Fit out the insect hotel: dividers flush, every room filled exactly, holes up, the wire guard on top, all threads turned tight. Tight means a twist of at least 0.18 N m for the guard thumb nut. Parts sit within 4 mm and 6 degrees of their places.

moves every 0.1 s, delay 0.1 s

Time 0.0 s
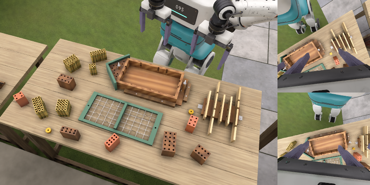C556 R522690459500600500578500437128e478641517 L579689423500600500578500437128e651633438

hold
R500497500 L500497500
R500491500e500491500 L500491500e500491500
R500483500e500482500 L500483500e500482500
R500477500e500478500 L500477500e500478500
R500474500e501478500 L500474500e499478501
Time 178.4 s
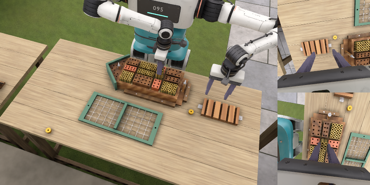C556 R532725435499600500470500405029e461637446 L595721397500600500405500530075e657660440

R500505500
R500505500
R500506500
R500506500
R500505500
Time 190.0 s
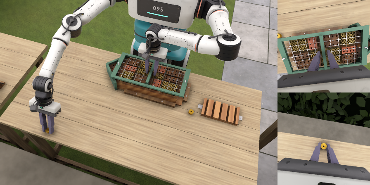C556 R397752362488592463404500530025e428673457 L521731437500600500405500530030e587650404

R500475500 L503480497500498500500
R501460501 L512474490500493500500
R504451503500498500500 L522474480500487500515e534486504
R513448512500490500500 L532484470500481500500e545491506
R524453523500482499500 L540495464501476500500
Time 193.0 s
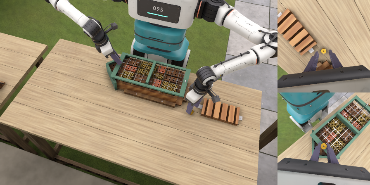C556 R478725451537592514536500407025e402656496 L571744391500600500426500432045e639661420

hold
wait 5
R501500500
hold
R500501501
hold
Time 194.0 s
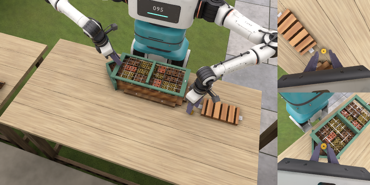C556 R479726451537592514535500406025e402656496 L571744391500600501426500432045e639661420

R499500501
hold
R500500499
hold
hold
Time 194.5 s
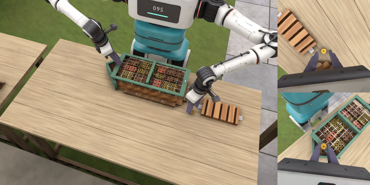C556 R478726451537592514535500407025e402657496 L571744391500600500426500432045e639661420

hold
R500501500
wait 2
R501500500
hold
R501501500
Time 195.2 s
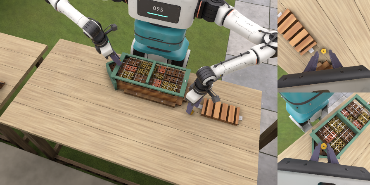C556 R478726451537592514535500406025e402657495 L571744391500600500426500432045e639661420

R501501501
R500501502
hold
R499500501
R498500500
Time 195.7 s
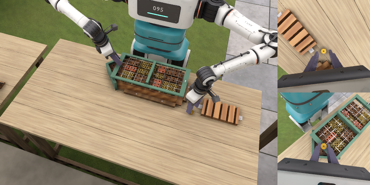C556 R478727452537592514535500406025e402657496 L571744391500600501426500432045e639661420

R499501499
R499501498
R500500498
R501500498
R502501499
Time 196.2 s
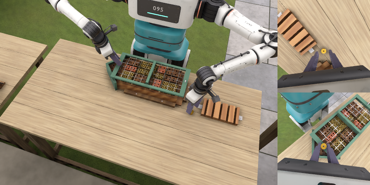C556 R478727451537592514536500407025e402657495 L571744391500600500426500432045e639661420

hold
R501500501
hold
R499500502
R498501501
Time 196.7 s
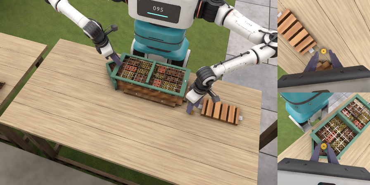C556 R479727452536592514535500406025e402657496 L571744391500600501426500432045e639661420

R498501500
R499500499
R500500499
R501501499
hold
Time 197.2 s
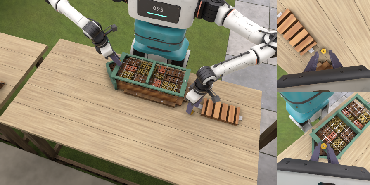C556 R478727451537592514535500407025e402657496 L571744391500600500426500432045e639661420

R500500500
hold
hold
L500509500e497500498
L500518500e496502497
L500520500
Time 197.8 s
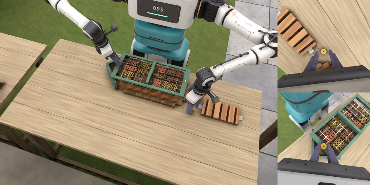C556 R478728451537592514535500406025e402657496 L571748391500600501426500432045e638661419

L500518500499500500469
L500511500
L500504501500500500500
hold
hold
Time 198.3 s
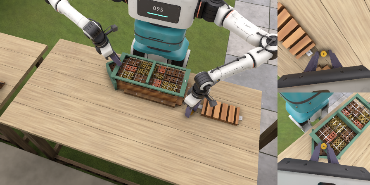C556 R478728451537592514535500406025e402657496 L571753391500600500426500432025e638663419

hold
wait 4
R500500500500500500515 L500488500
L500475500
L500461501500499500500
L499450504500497500500
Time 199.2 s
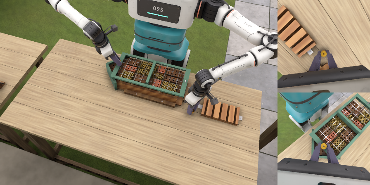C556 R478728451537592514535500406040e402657496 L572746391500600500427500432025e640660420

L496448517501489500500e504480506
R500498500 L493454530501480500500
R500489501500499500500 L490471541500474499500
R500479501500496501500 L489489548501469499500
R499478501499487503503 L489498547501469500500
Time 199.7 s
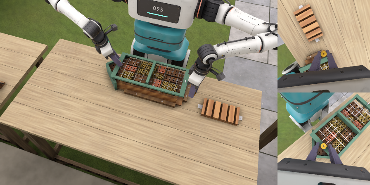C556 R478724452536592514537500407040e402656495 L568723406500600499453499412025e641653423

R499482501498478504500 L490501542501472501500
R499491502497472504500 L492506531501480501500
R498498502496469505500e511491477 L495510519501488500500
R498501501495468505500 L498507509
R498500500495468504500 L499502502501498501500
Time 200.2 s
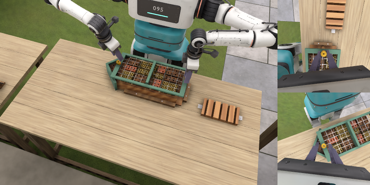C556 R477718452519596522576500435043e407651484 L564726423501600499491500400025e638652421

R498501500495468503500
R499501500494468502500e508495488 L500500500500500500500
R499501500494468502500
R499500499494468501500
R500500498494468500500
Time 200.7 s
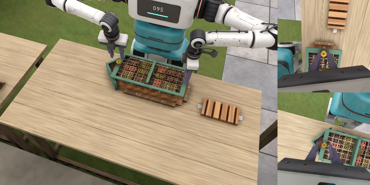C556 R477718452501598518600500492043e411649478 L564726424500600500491500400025e639652421

R500500499493468499500
R501500499493468498500e499499503
R501501498494469498500
R501500498495471498500
R501501499496474497500
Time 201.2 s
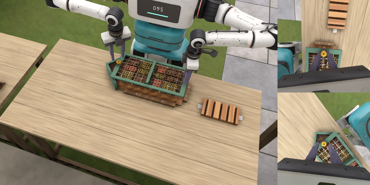C556 R477718451497600504586500551043e410650479 L564726424500600500491500400025e639652421

R501505499497481497500
R501508500498488498500
R501506500
R500502500500499500500
R500500500
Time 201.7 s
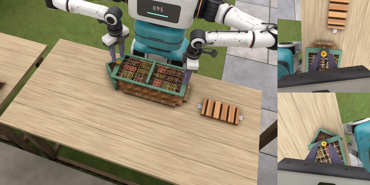C556 R478721451500600500570500571043e408653481 L564726424500600500491500400025e639652421

hold
hold
L500503499
L500505499
L500505499
L500503500
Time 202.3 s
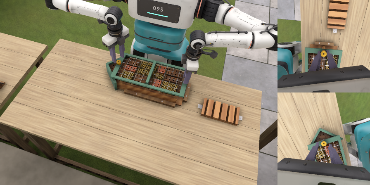C556 R478721451500600500570500571043e408653481 L564728423500600500491500400025e638653421

L500502500
hold
L500501500
L500501500
L501501500
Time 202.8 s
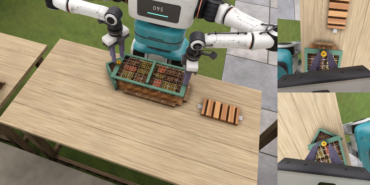C556 R478721451500600500570500571043e408653480 L564728423500600500491500400025e638653420

L501501500
L500502501
hold
L499501501
L499501500
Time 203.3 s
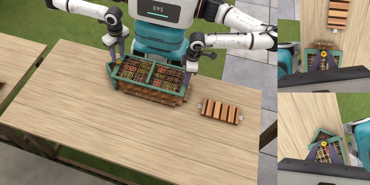C556 R478721451500600500570500571043e408653480 L564729423500600500491500400025e638653420

hold
L500501500
hold
hold
R500509500500498500500
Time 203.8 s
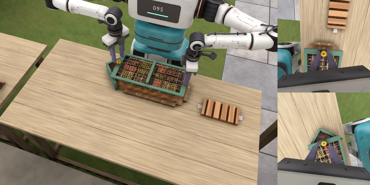C556 R477721451500600500570500571043e408653480 L564729423500600500491500400025e638654420

R501517501500497500500
R501519501500498500500e500506498
R500517500500499500469
R500510500
R500504500
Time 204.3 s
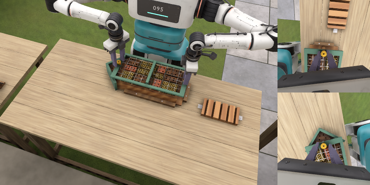C556 R478729451500600500568500574028e408657480 L564729423500600500491500400025e638653420

hold
hold
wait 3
R500501500500516500500 L500501500500515500500
R500501500500533500500 L500501500500532500500
R500500500500544500500 L500501500500542500500
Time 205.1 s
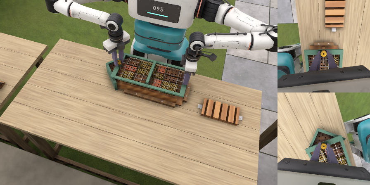C556 R478729451500600500584500555023e408657480 L564729423500600500468500405025e638654420

R500500500500551500500e502496499 L500501500500547500500
R500500500500553500500 L500501500500550500500e500500500
R500500500500551500500 L500501500500549500500
R500500500500539500500 L499501500500537500500
R500500500500525500500 L499501500500523500500
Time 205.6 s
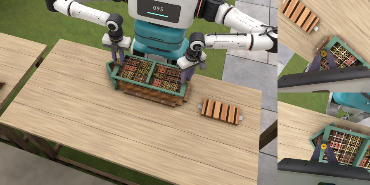C556 R478729451500600500595500468023e408656480 L564729423500600500408500461025e638655420

R500500500500519500500 L499501499500518500500
R501500500500518500500 L499501499500517500500
R501500500500518500500 L499501499500517500500
R501500500500520500500e500497500 L499501499500519500500
R501500500500532500500 L499501499500531500500e501497500
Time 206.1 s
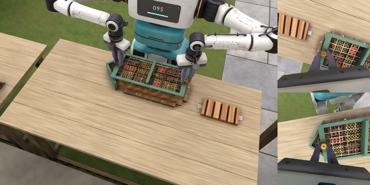C556 R478729451500600500576500435023e409655480 L564729423500600500400500494025e638656420

R501500500500544500500 L499501499500542500500
R501500500500537500500 L499501499500535500500
R501500500500525500500 L499501499500523500500
R501500500500519500500 L499501499500518501500
R501500500500518500500e500497500 L499501500500517501500
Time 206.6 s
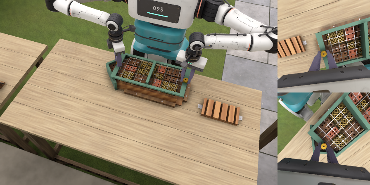C556 R478729451500600500526500403023e409655480 L564729423500600500413500549025e639656420

R501500500500518500500 L499501500500517500500
R501500500500520500500 L499501500500520500500
R501500500500533500500 L499501499500531501500
R501500500500544500500e500496501 L499501499500541501510e500499500
R501500500500537500500 L499501500500533500500
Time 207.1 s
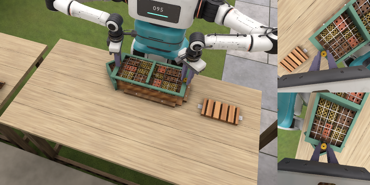C556 R478729451500600500470500405023e409654480 L564730423500600500448500586025e638656420

R501500500500524500500 L499501500500520500500
R501500500500519500500 L499501500500513501500
R501500500500518500500 L499501500500512501500
R501500500500517500500 L500500500500512500500
R501500500500520500500 L500500499500511500500
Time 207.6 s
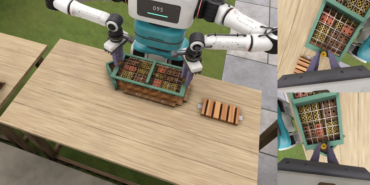C556 R478729451500600500435500424023e409653480 L564730423500600500476500597035e638656420

R501500500500533500500e500497500 L500500500500506500500
R501500500500546500500
R501500500500552500500
R501500500500554500500e499497501
R500500500500554500500
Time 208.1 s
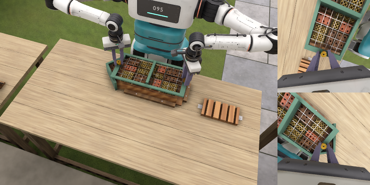C556 R478729451500600500400500499023e409652480 L563730423500600500481500598035e638656420

R500500500500554500500e501495501
R500500500500554500500
R500500500500554500500
R500500500500554500500
R500500500500553500512e501496500
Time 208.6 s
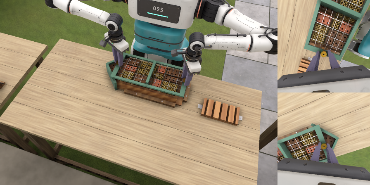C556 R478730451500600500448500585023e409651480 L564730423500600500481500598035e638656420

R500500500500547500500
R500500500500538500500
R500500500500522500500
hold
hold
